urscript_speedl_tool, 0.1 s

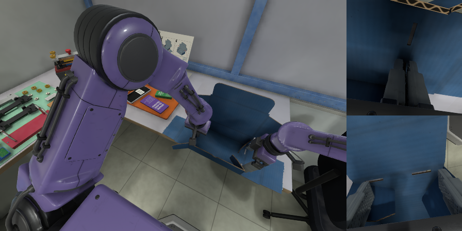R 298 538 253, -21 97 13, -52 0 -85, 94. L 111 550 384, 13 96 24, -88 0 47, 7. Base. Camera 576, 0 75 67, 100 0 0

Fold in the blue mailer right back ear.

speedl(in_tool([-0.069, 0.000, 0.015, -0.01, 0.09, -0.02]), a=5) # right
rq_move(0) # right
speedl(in_tool([0.000, 0.000, 0.000, 0.00, 0.00, 0.00]), a=5) # left
rq_move(240) # left
set_base([0.000, 0.000, 0.00])
